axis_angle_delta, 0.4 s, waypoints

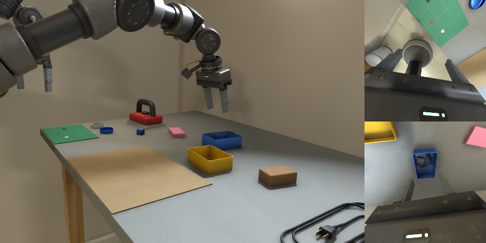R 638 -610 989, 23 -14 -96, 52 86 0, 58. L 455 -40 1032, 0 0 -100, 0 -100 0, 110. Camera -254 -838 1153, 91 35 -23, 37 -93 3

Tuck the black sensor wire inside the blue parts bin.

right position: -2.0 1.2 2.6; rotation: 0.50 0.86 0.01 3.4; gripper: 6.0
left position: 0.0 -0.1 0.0
